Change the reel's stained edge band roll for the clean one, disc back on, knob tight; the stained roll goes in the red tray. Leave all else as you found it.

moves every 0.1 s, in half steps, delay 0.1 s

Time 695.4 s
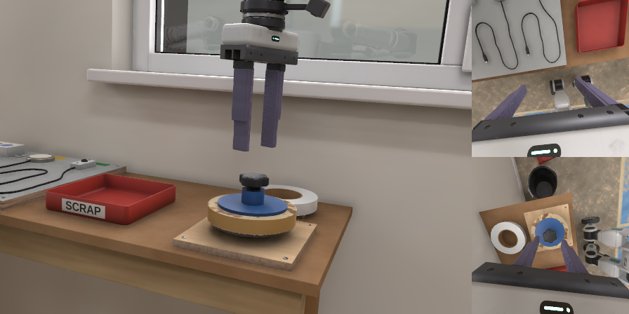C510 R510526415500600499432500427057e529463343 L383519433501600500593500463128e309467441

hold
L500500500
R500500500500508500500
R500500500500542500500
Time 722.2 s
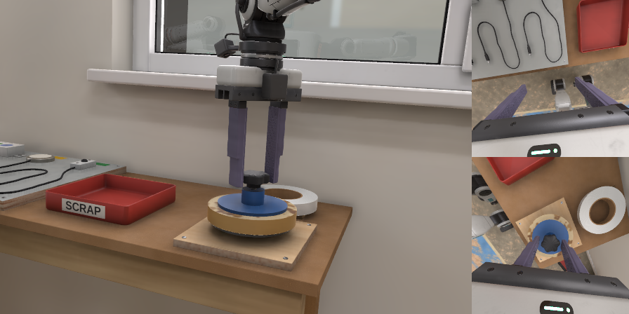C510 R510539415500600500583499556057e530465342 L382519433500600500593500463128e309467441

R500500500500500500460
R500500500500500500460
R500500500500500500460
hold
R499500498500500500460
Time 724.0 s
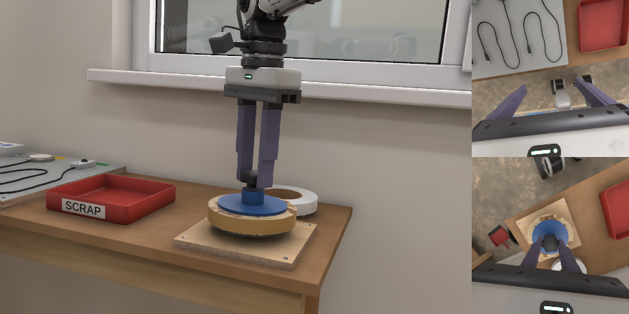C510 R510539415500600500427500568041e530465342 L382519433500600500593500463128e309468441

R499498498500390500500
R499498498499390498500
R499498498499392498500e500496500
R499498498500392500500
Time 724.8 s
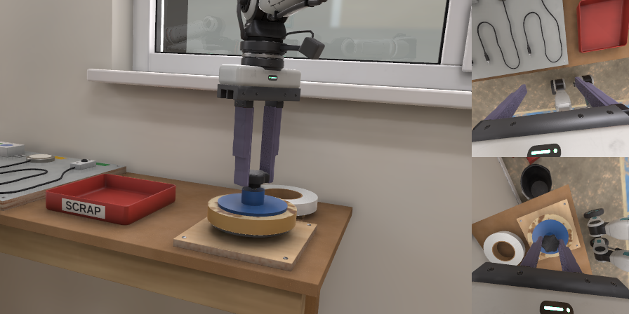C510 R510539415500600500438500421041e530467342 L382519433500600500593500463128e309467441

R499496498502392499500
R500496500502392499500
R500496500502392499500
R500496500502390499500
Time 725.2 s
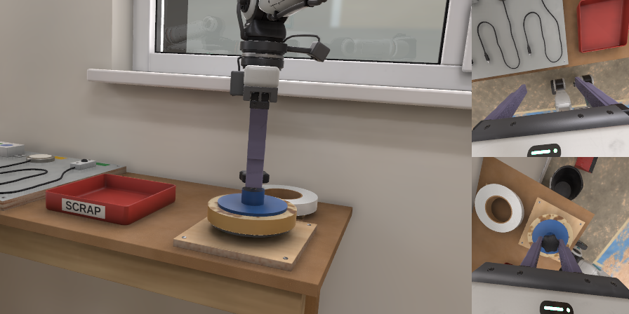C510 R510539415500600500515500401041e530467343 L382519433500600500593500463128e309468441

R499496498502392499500e500492496
R499496498502392499500
R500496500500392500500
R500494500500392500500
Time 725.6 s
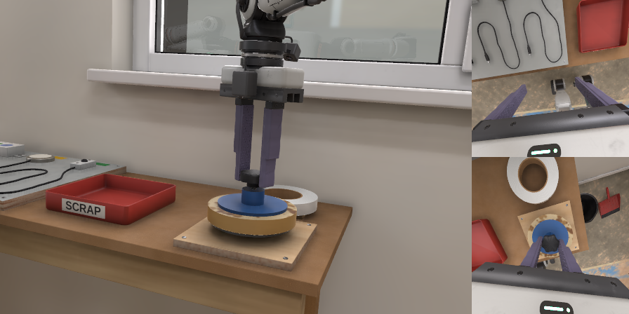C510 R510539415500600500583500445041e530466343 L382519433500600500593500463128e309467441

R500494500500392500500
R499494498500420500500
R499494498500464500500
hold
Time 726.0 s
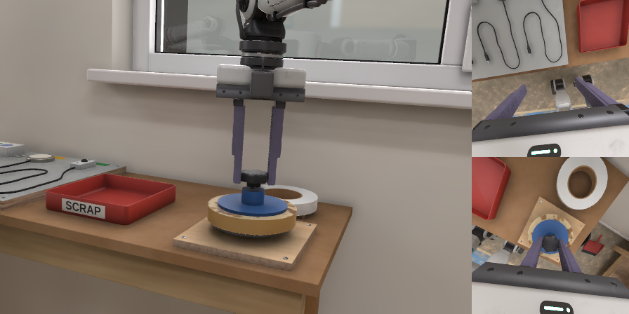C510 R510539415500600500600500507041e530467342 L382519433500600500593500463128e309467441

hold
R499498498500500500500
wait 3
R500500500500500500500
hold
hold
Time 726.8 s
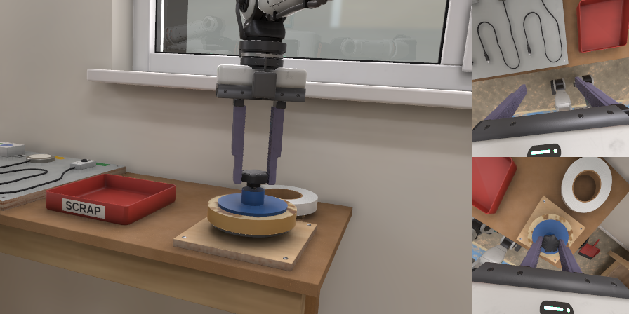C510 R510539415500600500600500510041e530467342 L382519433500600500593500463128e309467441

hold
R500500500500500500516
hold
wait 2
R500500500500502500500
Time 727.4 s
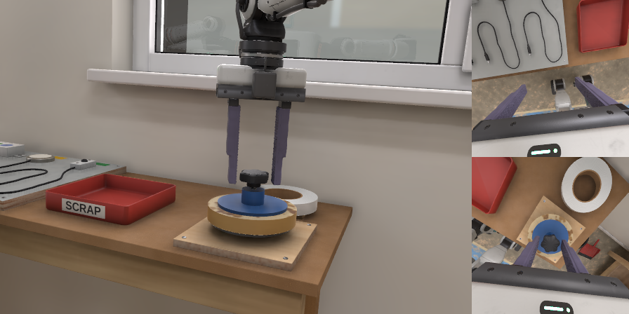C510 R510539415500600500600500510057e530467343 L382519433500600500593500463128e309467441

R500498500500532500500
R499496498500574500500
R499498498500594500500
R500500500500598500500
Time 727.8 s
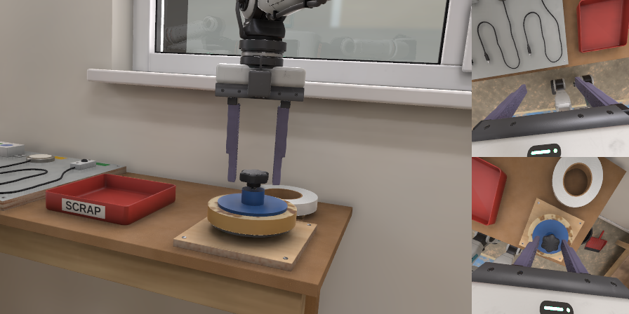C510 R510538415500600500596500473057e530468342 L382519433500600500593500463128e309467441

R500500500501600502500e500498500
R500500500501600502500
R500500500500598500500
R500500500500598500500
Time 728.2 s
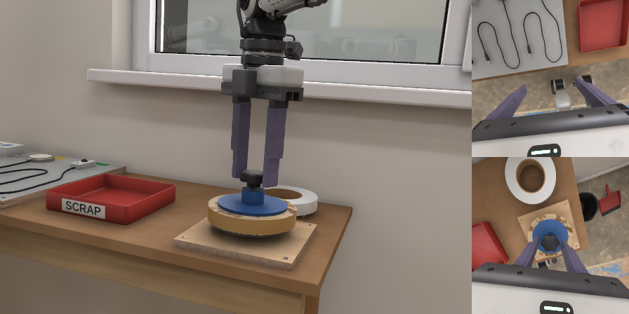C510 R510538415500600500544500410057e530468342 L382519433500600500593500463128e309467441

R500500500500600500500e499494503
R500500500500600500500
R501500502500598500500
R500500500500598500500
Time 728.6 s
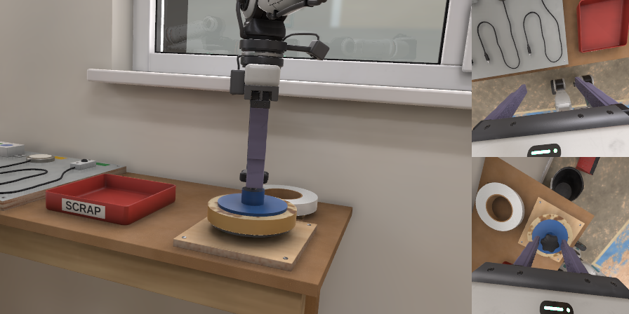C510 R510538415500600500479500402057e530467342 L382519433500600500593500463128e309467441

R500500500500600500500
R500502500500600500500e500494496
R500502500500598500500
R500500500500598500500
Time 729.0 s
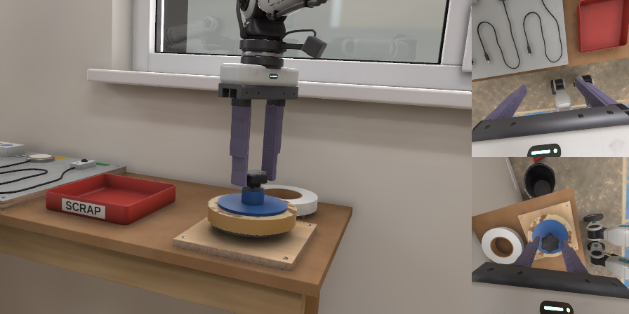C510 R510539415500600500418500443057e530466342 L382519433500600500593500463128e309468441

R500500500500600500500
R500500500500600500500
R500500500500598500500
R500500500500598500500e500496500
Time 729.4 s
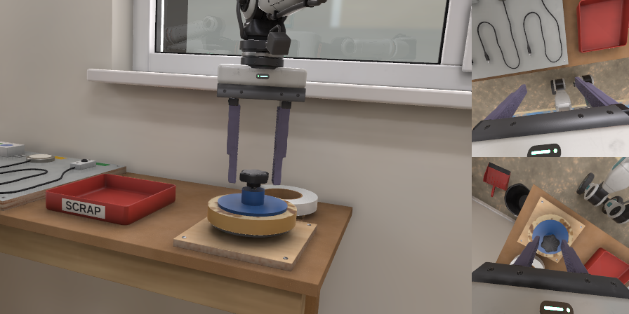C510 R510538415500600500401500515057e530467343 L382519433500600500593500463128e309468441

R500500500500600500500
R500500500502598499500
R500502500500568500500
R500500500500528500500
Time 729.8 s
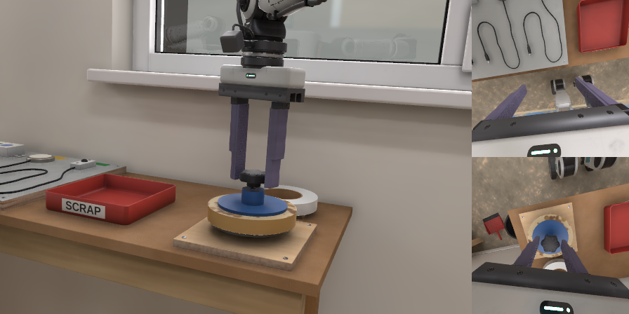C510 R510539415500600500436500577057e530467342 L382519433500600500593500463128e309467441

R500500500500506500500
hold
R500500500500500500460
R500500500500500500460
R500500500500500500460
hold
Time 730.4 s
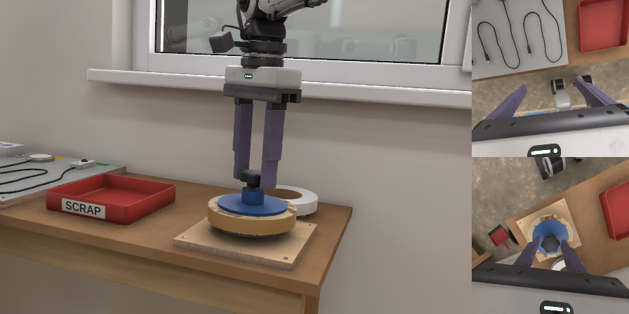C510 R510539415500600500441500581057e530467342 L382519433500600500593500463128e309467441

hold
R502500499500500500490
R502500499500498500490
R502500499500470500490
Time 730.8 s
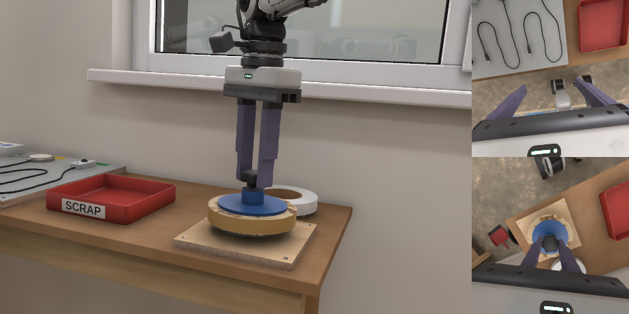C510 R510539415500600500441500581041e530467342 L382519433500600500593500463128e309467441

R500498500500432500500e499494503
R500498500499410498500
R500498500500404500500
R500498500500404500500
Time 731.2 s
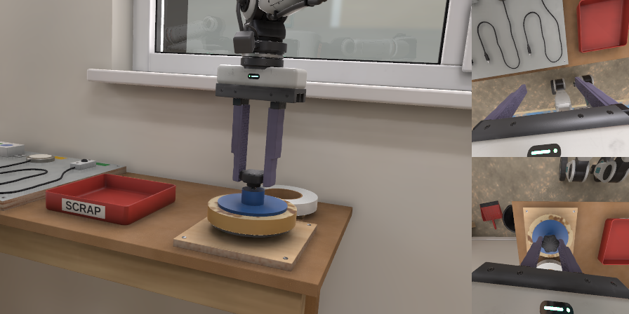C510 R510539415500600500405500532041e530467342 L382519433500600500593500463128e309467441

R500498500500404500500
R500498500500404500500e499496503
R500496500502404499500
R500496500502404499500
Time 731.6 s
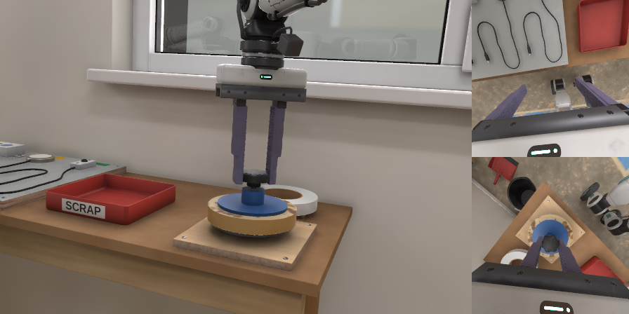C510 R510539415500600500408500461041e530467342 L382519433500600500593500463128e309468441

R500496500500406500500
R500496500500406500500
R500496500502404499500e500498500
R500496500502404499500
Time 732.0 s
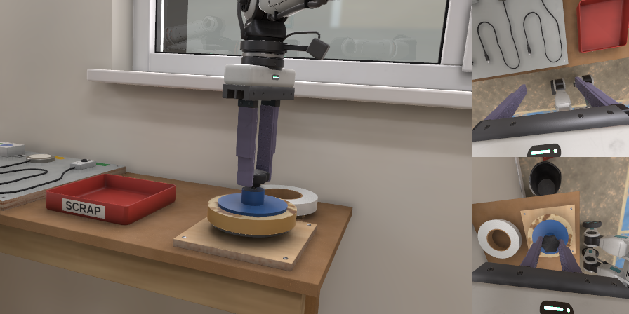C510 R510538415500600500466500406041e530467342 L382519433500600500593500463128e309467441

R500494500502404499500
R499494498502404499500
R499494498502406499500e500494496
R499498498500434500500
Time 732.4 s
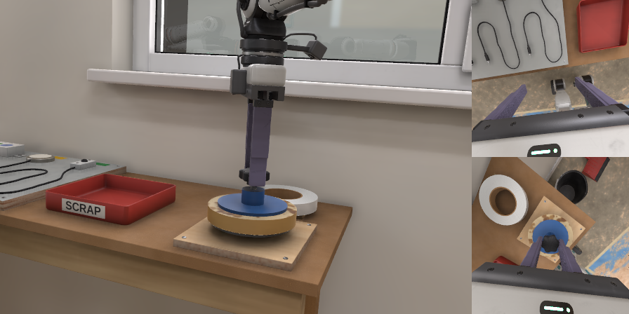C510 R511538415500600501534501406041e530467342 L382519433500600500593500463128e309467441

R500502500498472501500
hold
hold
R498482501500502500500
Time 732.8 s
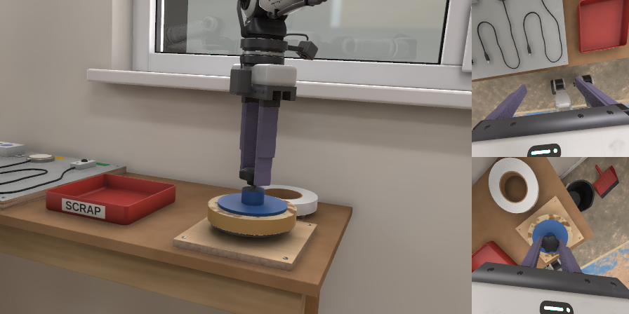C510 R510538415500600500540500408041e530467342 L382519433500600500593500463128e309467441

R493466503500506500500
R472464511500518500500
R450472522500528500500
R436480529500532500500
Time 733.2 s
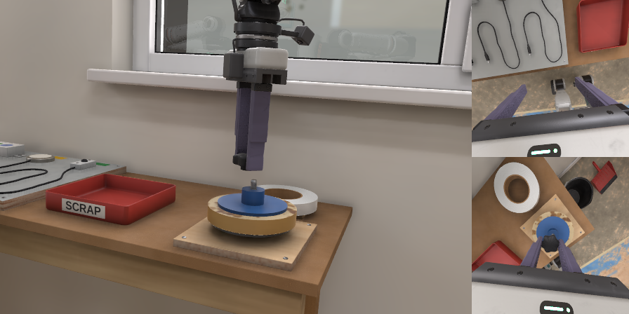C510 R505531417500600500528500404041e529464346 L382519433500600500593500463128e309467441

R429490532500536500500
R427502533500536500500
R429510532501536502500
R434526530501538502500e477498550
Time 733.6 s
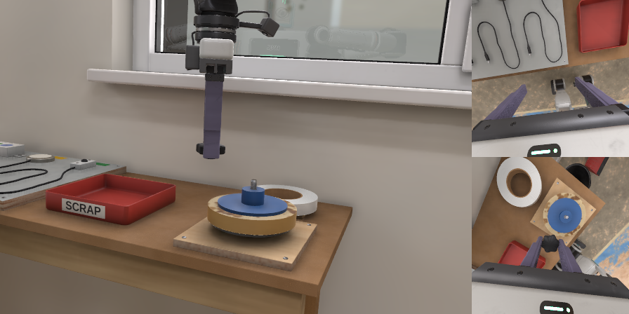C510 R489531425500600500501500400041e524463358 L382519433500600500593500463128e309467441

R442542527500538500500
R454558520500536500500
R471570514501534502500
R486576508503530501500
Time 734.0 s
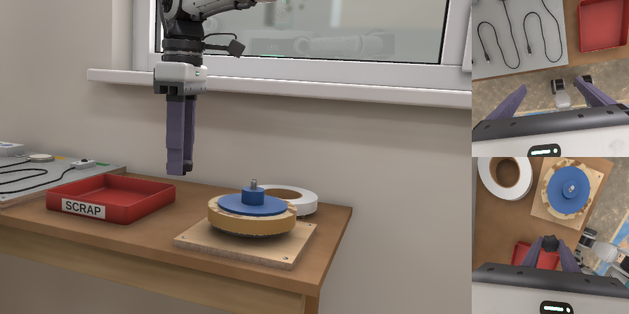C510 R479543429500600499473499404041e520467367 L382519433500600500593500463128e309467441

R494578502502522499500
R498566501502512499500
R500548500
R500532500
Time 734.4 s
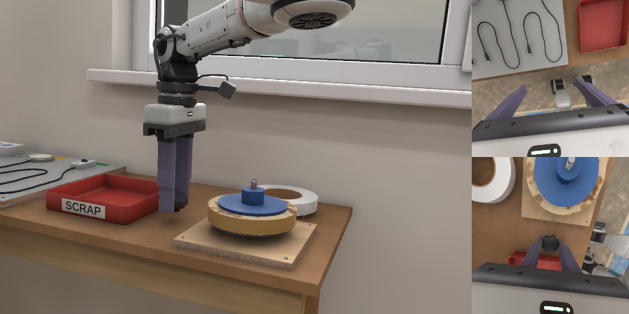C510 R478557429500600500463500407041e519474368 L382519433500600500593500463128e309467441

R500520500
R500510500
hold
hold
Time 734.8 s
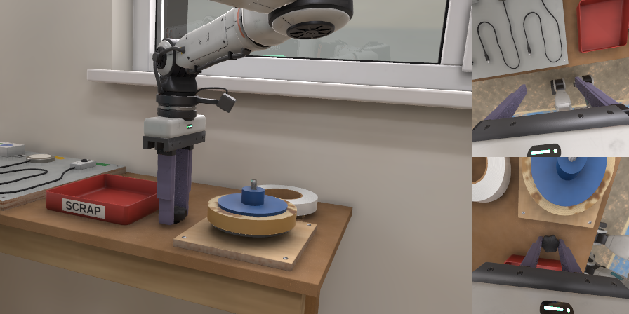C510 R478560429500600500463500407041e519475369 L382519433500600500593500463128e309467441

R500502500500500500515
hold
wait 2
R500496500
R500478500
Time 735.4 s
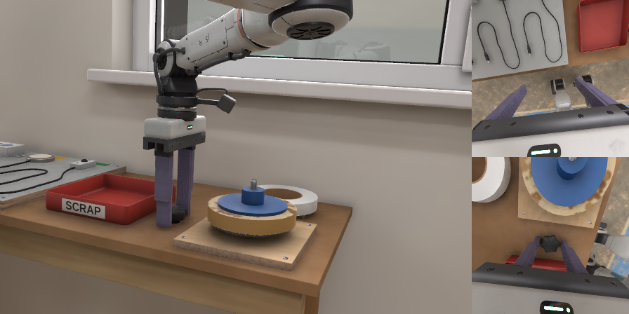C510 R478560429500600500463500407056e519475369 L382519433500600500593500463128e309467441

R500454500
R502426499
R507408497
R522404489e512452476
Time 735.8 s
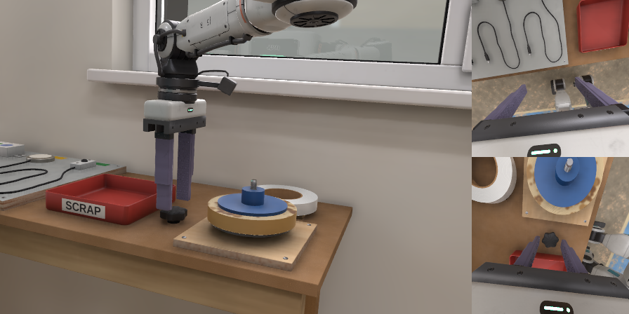C510 R478548429500600501463501407056e520469367 L382519433500600500593500463128e309467441

R539412480
R564434471
R584460463
R595486456
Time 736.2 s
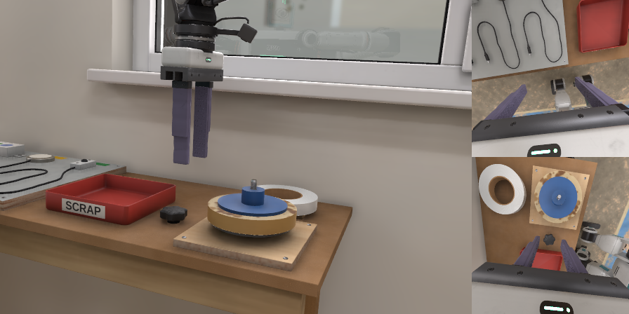C510 R489531424500600501463501407056e525463355 L382519433500600500593500463128e309468441

R593504457
R579524465
R559540475
R533554485
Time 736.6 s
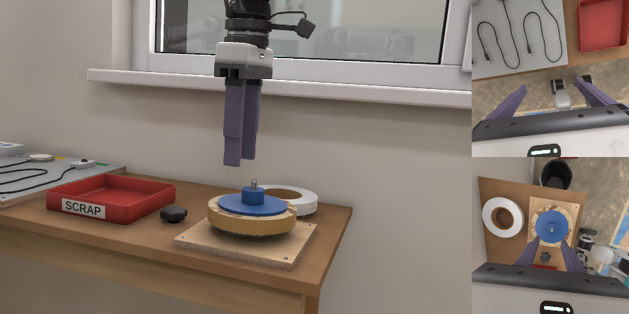C510 R508533416500600501463500407056e530466343 L382519433500600500593500463128e309468441

R511558496e501510497
R502548499e500508504
R501532502
R498518501
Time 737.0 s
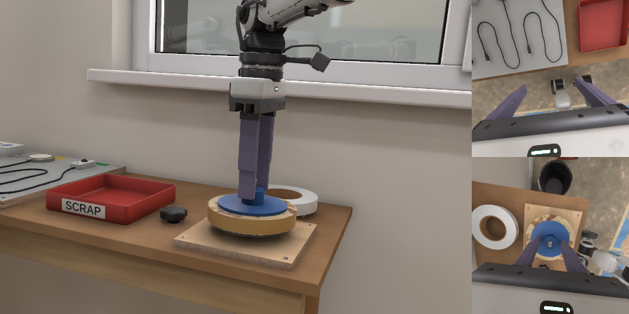C510 R511544415500600500463500407056e530469343 L382519433500600500593500463128e309467441

hold
hold
hold
R500500500500500500460
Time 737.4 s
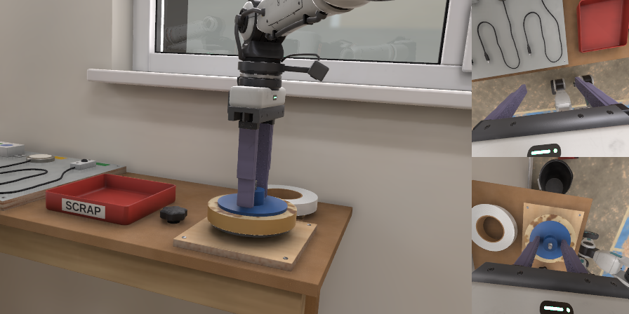C510 R510546415500600500463500407056e530469343 L382519433500600500593500463128e309467441

R500500500500500500460
R500500500500500500460
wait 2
R500500500500500500462
R500496500
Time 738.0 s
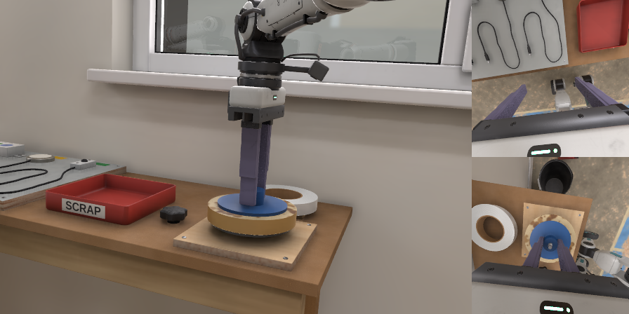C510 R510546415500600500463500407035e530469343 L382519433500600500593500463128e309467441

R500482500
R500464500
R500454500
R500450500
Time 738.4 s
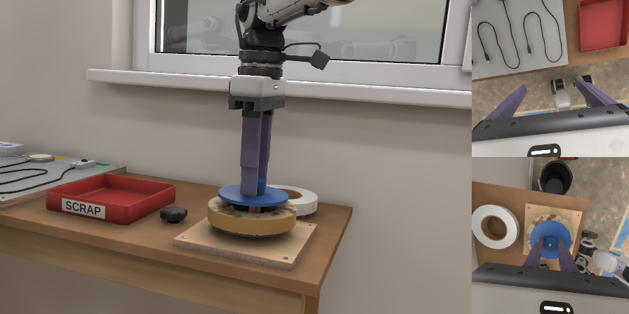C510 R510539415500600501463501407035e530467342 L382519433500600500593500463128e309467441

R498452505
R492458518
R483468543
R473478569
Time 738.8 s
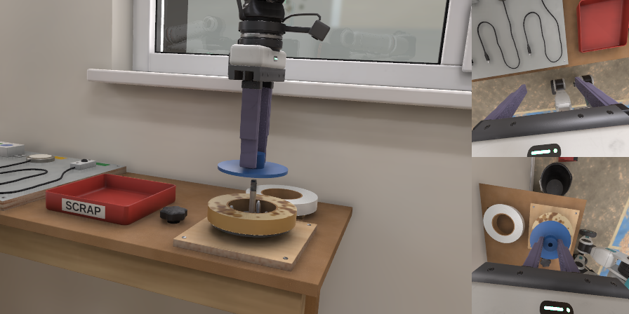C510 R509530419500600500463500407035e528464347 L382519433500600500593500463128e309467441

R465486585
R460494591e459490592
R461500593e452492590
R462506594e446498586
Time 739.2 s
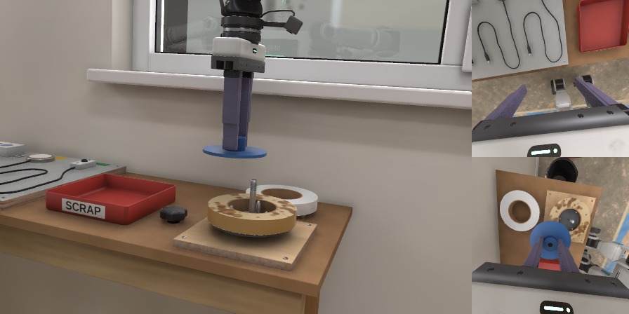C510 R500528439500600499463499407035e519462367 L382519433500600500593500463128e309467441

R462520590
R466538584
R474562566
R483582543
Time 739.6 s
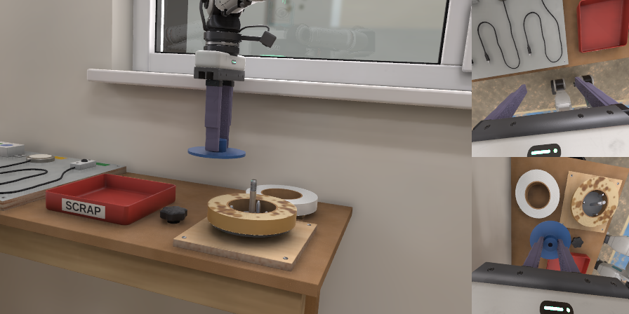C510 R493537457500600499463499407035e506466383 L382519433500600500593500463128e309467441

R493590520
R500588506
R503570501
R502546499
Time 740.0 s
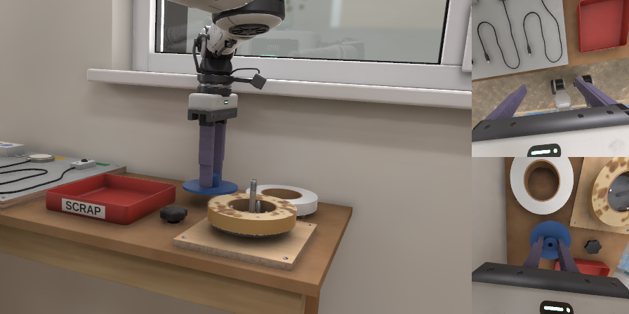C510 R492555459500600500463500407035e503475386 L382519433500600500593500463128e309467441

R500528500
R500520500
hold
hold
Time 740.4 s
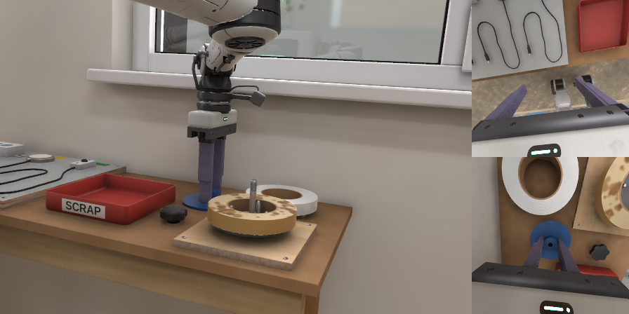C510 R492559459500600500463500407035e502478386 L382519433500600500593500463128e309467441

hold
R500500500500500500514
hold
hold
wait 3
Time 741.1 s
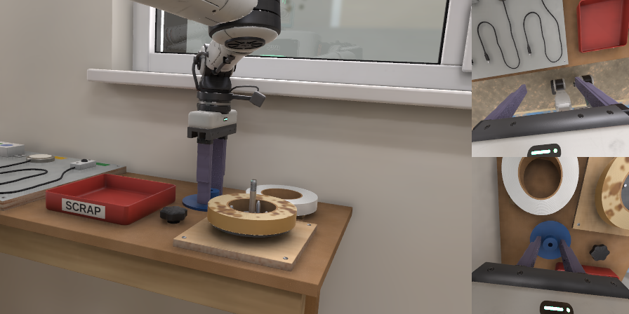C510 R492559459500600500463500407049e502478386 L382519433500600500593500463128e309467441

R500488500
R500468500
R501440497
R502416493
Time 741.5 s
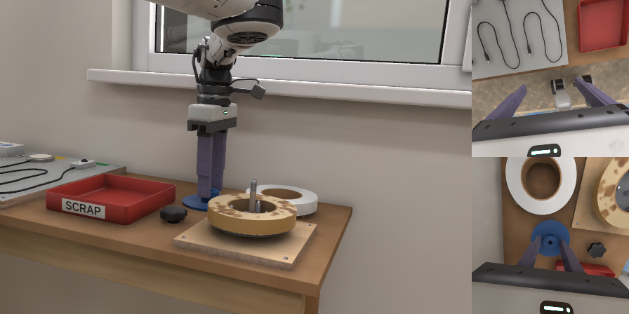C510 R492552459500600501463501407049e503474385 L382519433500600500593500463128e309467441

R505404479
R510410455
R518430431
R521454412
